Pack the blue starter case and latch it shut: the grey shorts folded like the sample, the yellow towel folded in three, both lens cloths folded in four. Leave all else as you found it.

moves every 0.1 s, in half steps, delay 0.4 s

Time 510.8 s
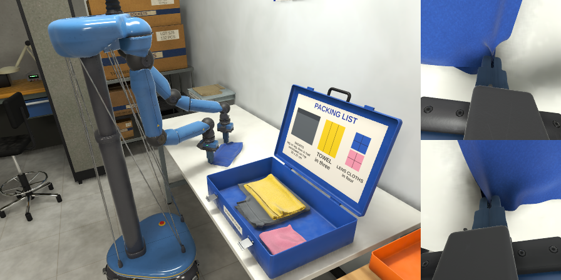C525 R487703617500600500591500459004e426636566 L512703677501600500409501541002e436620669

R505490498 L505490498
hold
hold
hold
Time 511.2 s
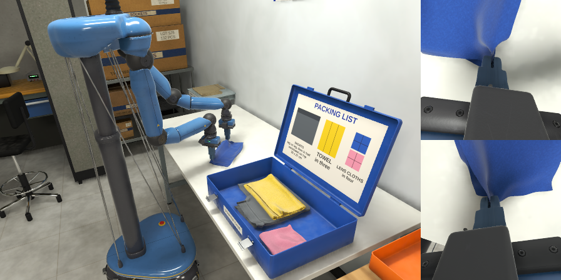C525 R490697616500600500591500459002e427636566 L515697676501600500409501541002e437619669

hold
R500496500 L500496500
R498482499e500482500 L500482500e498484499
R498466499e500466500 L498466499e498466499
R498456499e500458500 L498454499e498458499
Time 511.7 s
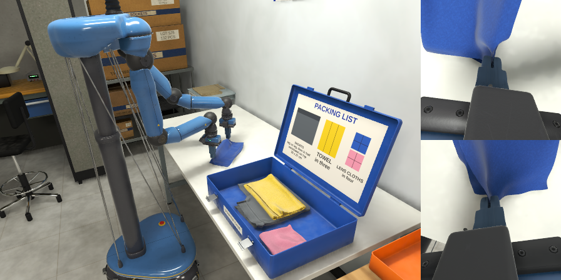C525 R490696616500600500591500459002e427636566 L515696676501600500409501541002e437619669

R498456499e500460500 L498454499e498460499
R500460500e500460500 L500462500e500460500
R500474500e500466500 L500476500e503464499
hold
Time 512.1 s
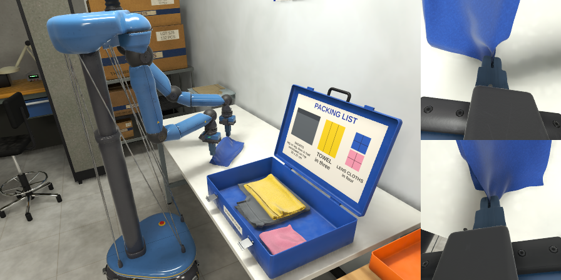C525 R490691616500600500591500459002e427632566 L515691676501600500409501541002e437615669

hold
hold
hold
hold
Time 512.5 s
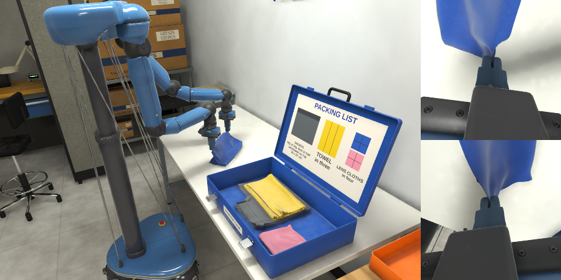C525 R490684616500600500591500459002e427623566 L515684676501600500409501541002e437606669

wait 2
R502494501501500498500 L500494500501500498500
R502488501500500496500 L502486501500500496500
R500478500499500491500 L503476499499500491500
R501468498498500489500 L503468499498498489500
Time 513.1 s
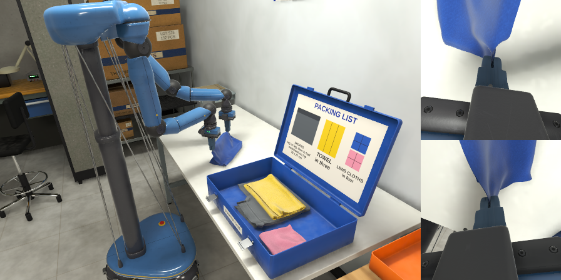C525 R490684616500600500591500459002e427624566 L515684676501600500409501541002e437606669

R499460497497500486500 L503460499499498487500
R499454497497500484500 L504454500497500484500
R501452498498500482500 L504452500498500482500
R501454498496500482500 L504454500498500482500
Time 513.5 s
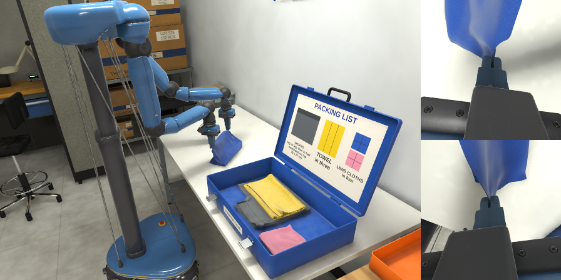C525 R490680616505600499591495459002e426624565 L516680676506600499409505541002e435608668

R498454499496500482500 L503454499497500484500
R496454499497500484500 L502454501497500484500
R494454500499500485500 L497454503497500484500
R490454503499500485500 L492456505499500485500
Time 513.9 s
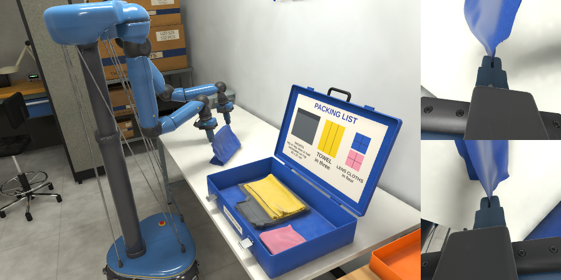C525 R490669615520598497589481459002e422624562 L517668675520598498411519540002e426613668

R488456504497500484500 L489454507500500483500
R486456503497500484500 L486454508499500485500
R490454503497500484500 L489454507499500485500
R495452502497500484500 L494452504499498485500
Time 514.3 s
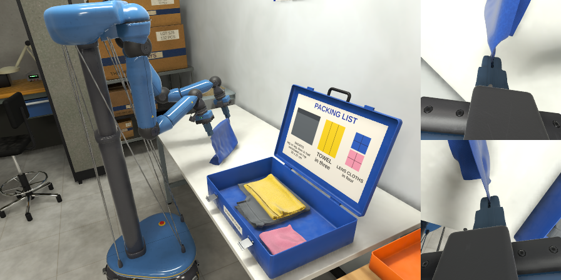C525 R489660615530595497587471460002e420624560 L516659676530595496413529540002e421616668

R497454501499500487500 L497454501499498487500
R503458499498500489500 L504460500498500489500
R519476490 L520478492
R536496484497500501500 L536496484498500499500
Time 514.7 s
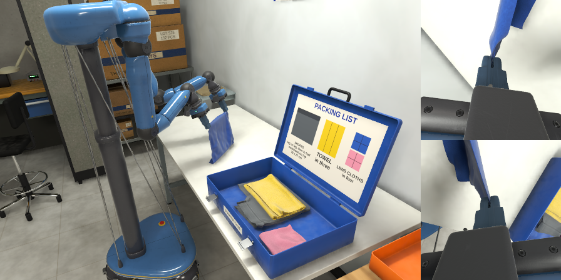C525 R487649616542591496583460460002e419623558 L514649677542591496417540540002e414618668

R544506480499502504500 L544506480499500504500
R541508481500502506500 L543508482500500506500
R536510484500500506500 L538510484500500506500
R529512485499500504500 L530510488500500504500
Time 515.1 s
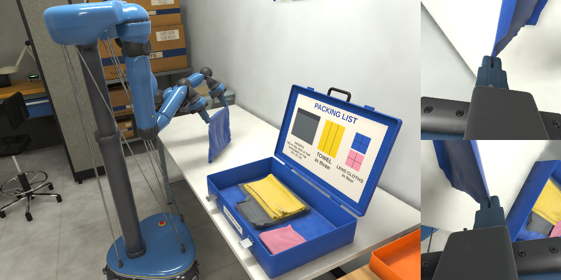C525 R491642614547588495580455461002e420624559 L517642675547588495420545539002e416618668

R519510490499500502500 L518508492501500503500
R509504493499500502500 L508504495
R503500497 L505500498500500500500
hold
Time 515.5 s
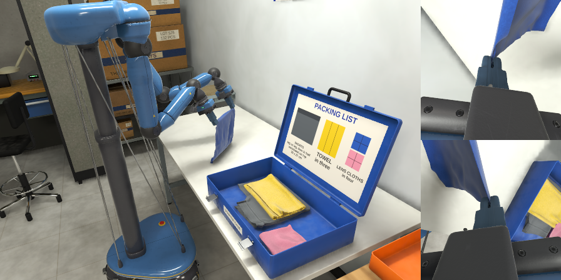C525 R499645611543590494582459461002e422624562 L526645672543590495418541539002e424614668

hold
hold
hold
hold
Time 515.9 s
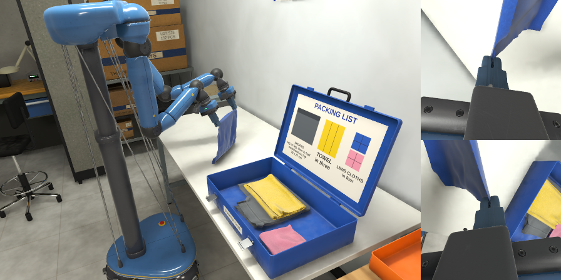C525 R500646610542591494582459461002e423624563 L528645671542590495418541539002e426613667

hold
R503504499 L502504501
R505508498 L507510498
R511516498499500502500 L515516495499500502500
R518524496501500503500 L520524492
R524528494501500503500 L524530492501502503500
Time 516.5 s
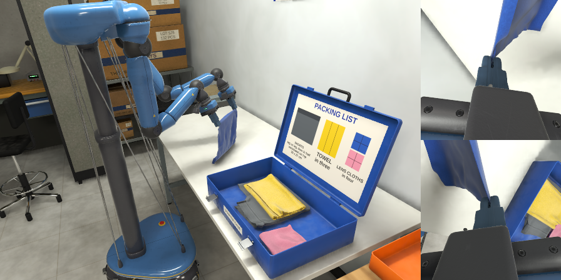C525 R501646610542591494582459461002e423624563 L528646671542590495418541539002e426613667

R524532492 L527534491501502503500
R524534492 L528534489499500502500
R522534491499500502500 L526534486499500502500
R519530490 L524530488
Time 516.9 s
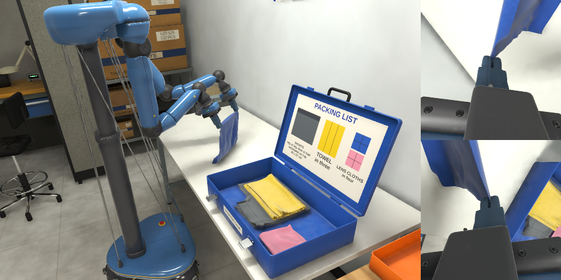C525 R503649610541591494583460461002e423624563 L530649670541591494417540539002e428612667

R517526489 L519524490
R511518493502500501500 L514516492500500500500
R506510496 L508510495
R503504499
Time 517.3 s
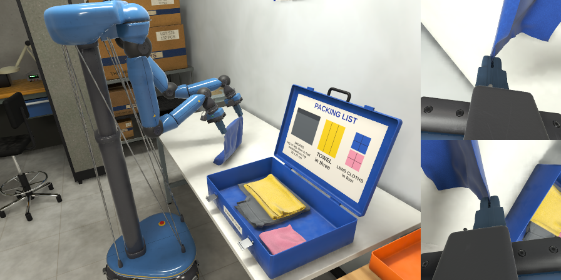C525 R509658608539592494584462461002e425624564 L537658667539592494417538540002e435608666

L500500500
hold
hold
hold
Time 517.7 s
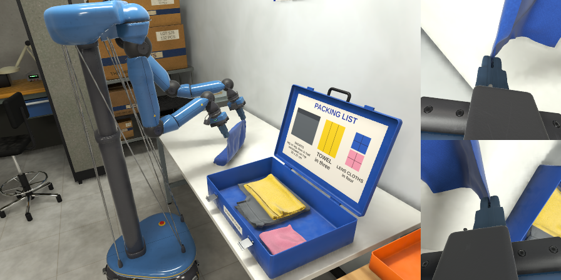C525 R512662606538592495584463460002e425624564 L540662666539592494416538540002e438606666

hold
R500498500
Re504514501 L500498500e502512501
R500498500e505524504 Le502522501
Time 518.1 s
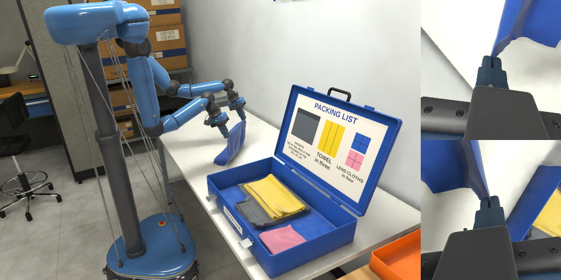C525 R511662607539592495584463460002e425624564 L540662666539592494417538540002e438606666

Re505528504 Le502528501
Re507530505 Le503530499
Re509536505 L500498500e504534500
Re510538508 Le504536500
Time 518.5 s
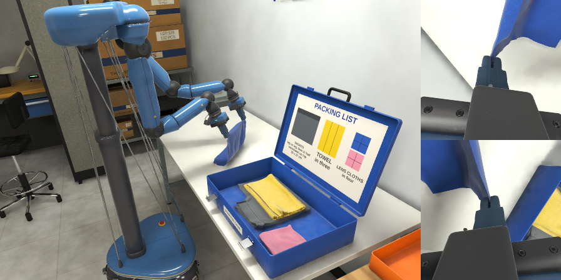C525 R511662607539592495584463460002e425626565 L540662666539592494417538540002e438609666

Re512538509 Le506536500
Re514538509 Le506534500
Re514538509 Le506534500
Re514536509 Le508532501
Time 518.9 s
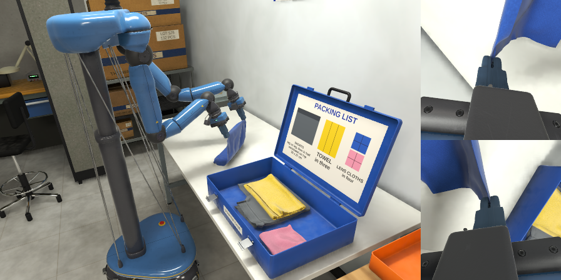C525 R512662607539592495584463460002e427634566 L540661666539592494417538540002e438616666

Re514534509 L500500500e508530501
Re512528509 Le506524500
Re510522508 L500500500e506520500
R500500500e507518505 Le504514500
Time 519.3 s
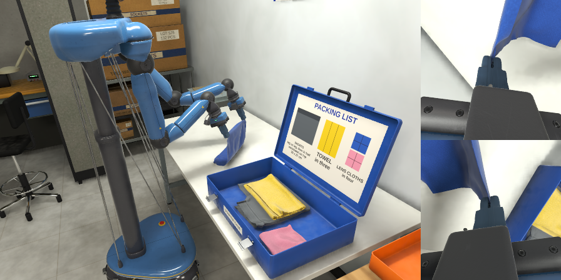C525 R512661607539592495584463460002e430642568 L540661666539592494417538540002e439624666

R500502500e503510503
Re502504501
hold
hold
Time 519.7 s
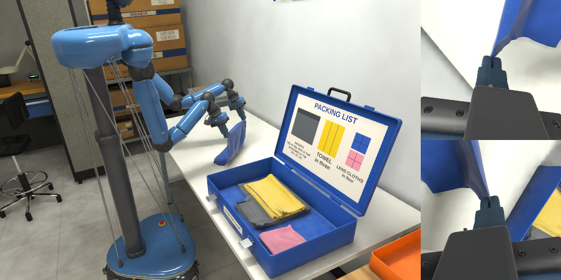C525 R512661607539592495584463460002e432647569 L540662666539592494417538540002e440628666

hold
R501504498 L503504499
R506508496 L505508498501498503500
R511514493 L511514493
R515520493499500502500 L519520490
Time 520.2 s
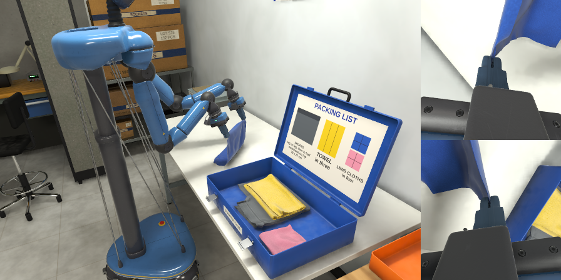C525 R512662607539592495584463460002e433648570 L540661666539592494417538540002e441629666

R521524491 L524526488499500502500
R523528489501500503500 L526528488501500503500
R521526489501500503500 L525526490501500503500
R518522492 L521522491
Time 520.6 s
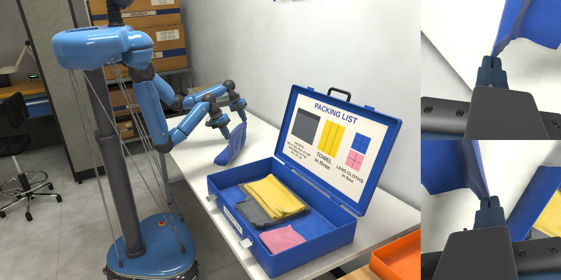C525 R513664606538592495584463460002e432648570 L542664665538593495416536539002e442628666

R513514494 L513514494
R508508496500500500500 L508508496500500500500
hold
L500500500
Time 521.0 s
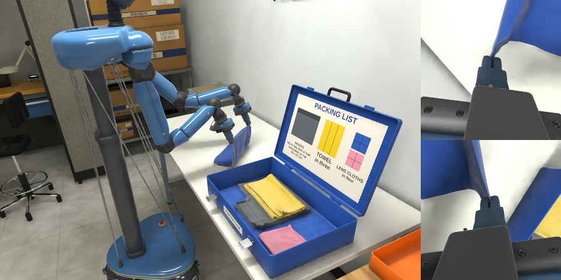C525 R518670603536593495585465460002e434648570 L548670663536593495415534540002e447624665

hold
hold
R497504501499500502500 L497504501
R495510502 L496508500501500503500
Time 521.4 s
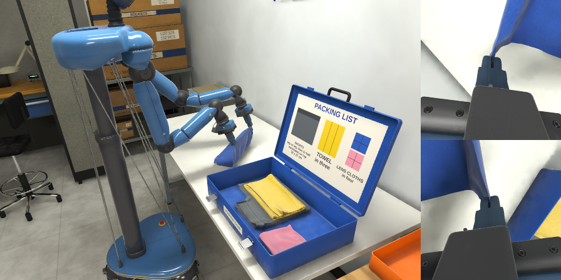C525 R520672603536593495585465460002e434648570 L549672662535593495415534540002e449622664

R490518503500500504500 L492516504502500505500
R485524505502500507500 L487522506502500507500
R480528508501500509500 L482528508499500508500
R477530511501500509500 L478530509499500508500
R472530513501500509500 L474528512502500507500
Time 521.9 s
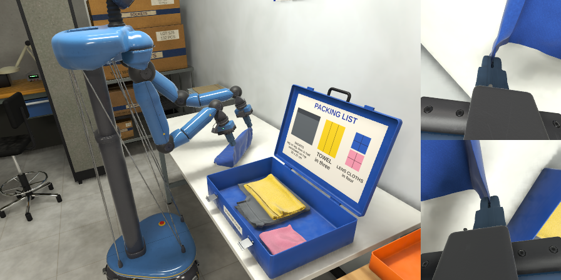C525 R519673603535594495585466460002e434648569 L549673662534594496414533540002e449622664

R470528512502500507500 L472526513502500507500
R470526512502500507500 L469526514502500507500
R469526514502500507500 L467526513502500507500
R470526512502500507500 L469526514502500507500
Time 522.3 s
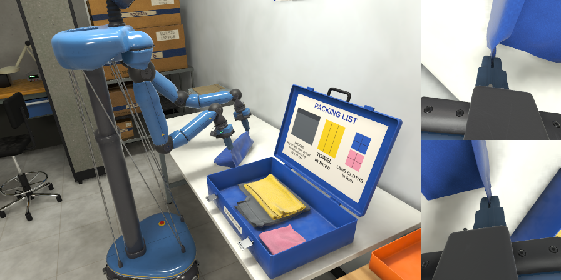C525 R515680605529596495587472460002e433648569 L545680664528596496413528540002e448622665

R472526513502500507500 L472528513502500507500
R472528513502500507500 L472528513502500507500
R472528513502500507500 L472528513502500507500
R472528513502500507500 L472528513500500506500
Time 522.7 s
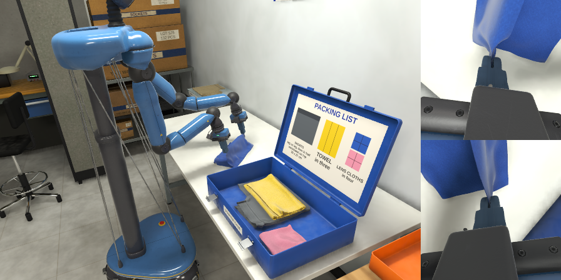C525 R507687608523597497589478460002e429648567 L537686667523597497411522540002e444626666

R472528511502500507500 L474528512500500506500
R475526510502500507500 L475526510502500507500
R479522509 L478522509
R485514505500500504500 L485516507501500503500
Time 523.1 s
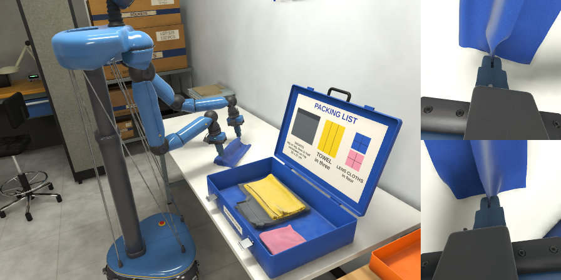C525 R502692611519598497590482459002e427649566 L532692670518598498410518541002e441628667

R490508503 L492508504
hold
hold
R500500500 L500500500
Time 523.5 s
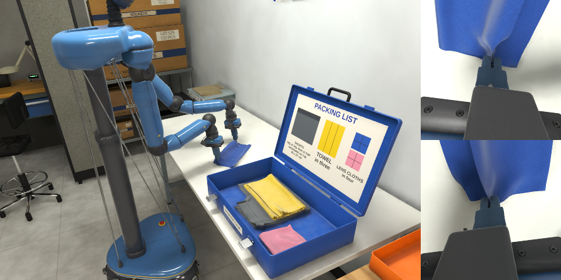C525 R497698613515599498590486459002e426649565 L526697672514599498410514541002e439630667

hold
L499500502499500502500
R497500501 L497502503
R496504505499500502500 L496504505
R493508508500498504500 L493508508500498504500
R489512511502498507500 L489512511502498507500
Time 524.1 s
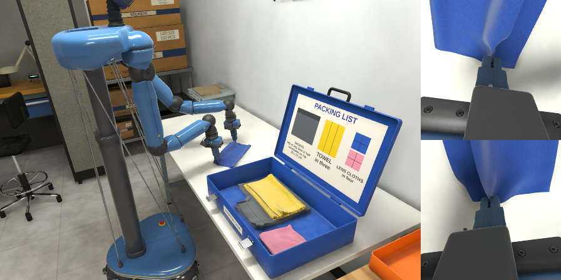C525 R496698613514599498590487459002e425649565 L526698672514599498410513541002e438630667

R487518512502500507500 L489516513502500507500
R488520510500500506500 L487520512502500507500
R488520508500500506500 L486520510500500506500
R490518505502500507500 L487518506500500504500
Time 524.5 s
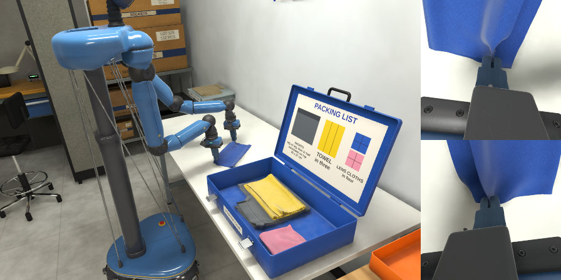C525 R495700615512599498591489460002e426649565 L525700673511599498409511540002e439630668

R493512502 L492512504501500503500
R496506500501500503500 L496508500501500503500
hold
R500502500500500500510 L500500500500500500510
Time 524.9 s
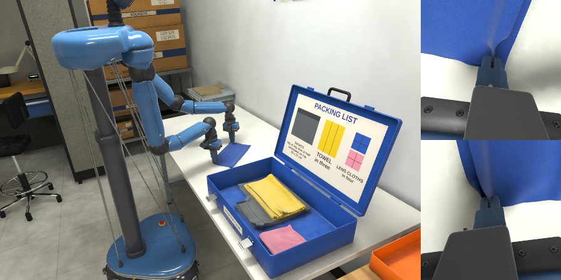C525 R492704617507600498591493460002e427649566 L522704676506600498409506540002e440629669

R500500500
hold
hold
R500498500500500500512 L498498499500500500512
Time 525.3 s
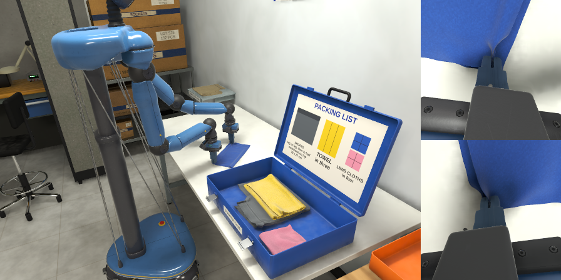C525 R491706617505600499591495460002e427649566 L521706676505600499409505540002e441629669

R497496501 L498496499
R496494500500500500509 L497494501500500500509
R495492502 L495490502
R495486502 L492486504
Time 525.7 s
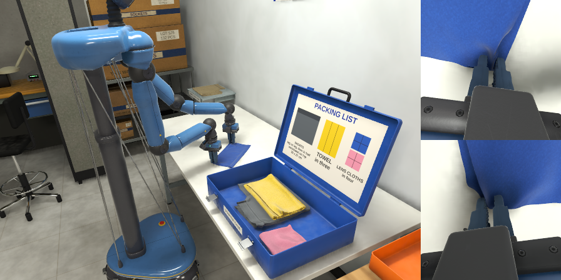C525 R491705617505600499591495460024e427649566 L521706676505600499409505540024e440629669

R495476502 L495478502
R495470502 L495470502
R495460502499500497500 L496460500
R497452501 L497452501501500498500
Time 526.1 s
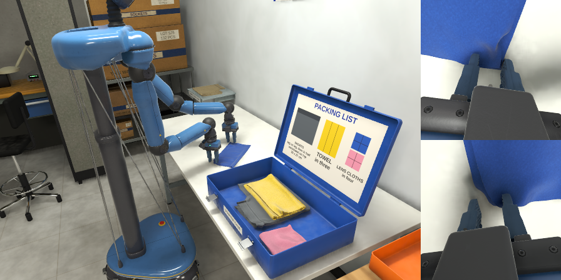C525 R490704617505600499591495460033e426649566 L520704676505600499409505540033e439630669

R500452500 L500450500
R500456500 L500456500
R500464500 L500466500
R500476500 L500476500
